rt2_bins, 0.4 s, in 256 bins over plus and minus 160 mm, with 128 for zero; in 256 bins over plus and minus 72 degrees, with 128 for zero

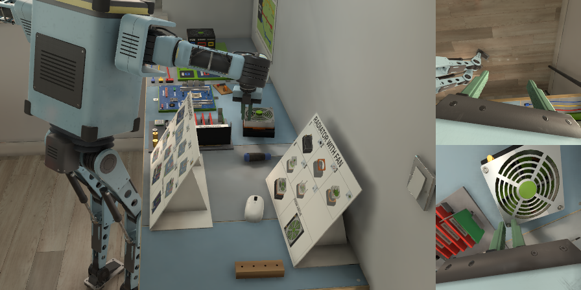R 408 -391 78, 1 1 -100, 44 -90 0, 14. L 241 419 263, 0 1 -100, 91 41 1, 82. Base. Camera -1086 -1296 1021, 70 49 -53, 58 -81 2

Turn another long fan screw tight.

0 128 128 128 128 128 87 255 128 128 128 128 128 128 64 128 128 128
